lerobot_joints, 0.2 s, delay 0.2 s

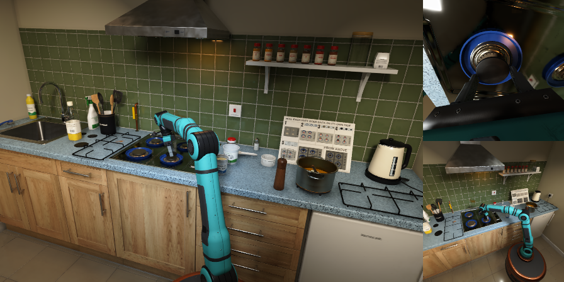R joints -64 14 84 -12 88 115, 420 623 46, 14 -17 -97, 77 64 0, 69. Base. Camera -705 -473 720, 76 54 -36, 59 -81 3
{"j1.pos": -63.7, "j2.pos": 13.8, "j3.pos": 84.0, "j4.pos": -11.8, "j5.pos": 87.5, "j6.pos": 114.8, "grip.pos": 62, "forward.pos": 0.0, "left.pos": 0.0, "turn_left.pos": 0.0}

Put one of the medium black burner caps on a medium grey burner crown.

{"j1.pos": -63.8, "j2.pos": 13.8, "j3.pos": 85.9, "j4.pos": -11.8, "j5.pos": 85.6, "j6.pos": 115.3, "grip.pos": 53, "forward.pos": 0.1, "left.pos": -0.2, "turn_left.pos": 0.0}
